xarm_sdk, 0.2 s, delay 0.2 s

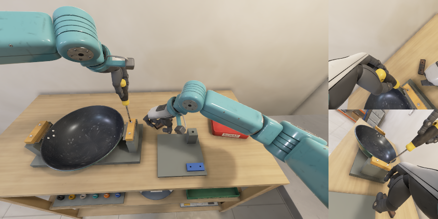R 459 3 143, 0 0 -100, 48 88 0, 23, tips 16 21 106, 17 73 108, 6 44 74. L 515 119 299, -1 0 -100, -100 3 1, 23, tips 15 -26 124, 24 -64 126, 6 -63 125. Base. Head -3 46. Camera 144 -4 576, 70 -4 -72, -5 -100 0
right.set_servo_cartesian([458.6, 2.5, 142.8, -179.9, 0.0, 151.2])
right.set_gripper_position(203)
right.move_thumb(16.3, 20.6, 106.3)
right.move_index(16.8, 73.3, 108.1)
right.move_middle(6.5, 43.7, 74.1)
left.set_servo_cartesian([515.1, 119.2, 299.4, 179.7, 0.2, -91.9])
left.set_gripper_position(199)
left.move_thumb(15.4, -26.0, 124.4)
left.move_index(24.2, -64.1, 125.7)
left.move_middle(6.1, -62.9, 125.4)
base.move(0.0, 0.0, 0.0)
head.move(-2.9, 45.7)

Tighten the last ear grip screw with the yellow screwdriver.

right.set_servo_cartesian([458.8, 2.5, 142.3, -179.9, -0.1, 151.2])
right.move_thumb(16.2, 20.5, 106.3)
right.move_index(17.1, 73.7, 108.1)
right.move_middle(6.5, 43.7, 74.3)
left.set_servo_cartesian([514.9, 122.1, 299.1, 179.7, 0.0, -36.8])
left.set_gripper_position(68)
left.move_thumb(17.0, -47.2, 118.3)
left.move_index(21.3, -51.0, 121.6)
left.move_middle(5.6, -54.7, 122.2)
base.move(0.0, 0.1, 0.0)
